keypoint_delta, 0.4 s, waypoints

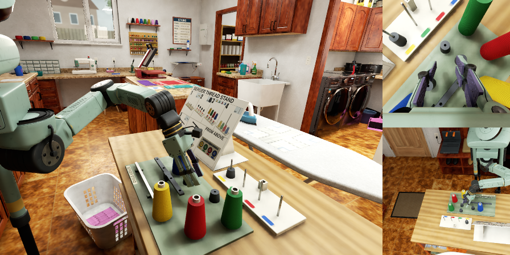R 22 367 544, 45 87 -19, -38 0 -92, 43. Base. Camera 448, 1 36 93, 100 -2 0

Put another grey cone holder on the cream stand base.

R499506456501500495495500497 B500500500
